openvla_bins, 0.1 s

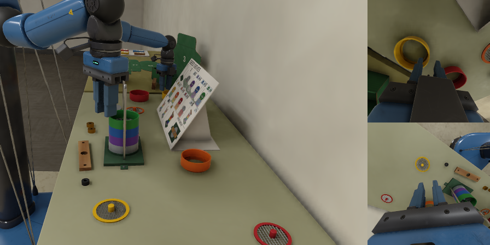R -177 -31 689, -10 92 39, -78 -31 54, 22. L -95 -178 1553, -10 92 38, -74 19 -65, 31. Base. Camera 513, 9 -92 -38

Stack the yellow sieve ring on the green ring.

128 128 128 128 128 128 60 128 132 130 128 129 128 83 128 128 128
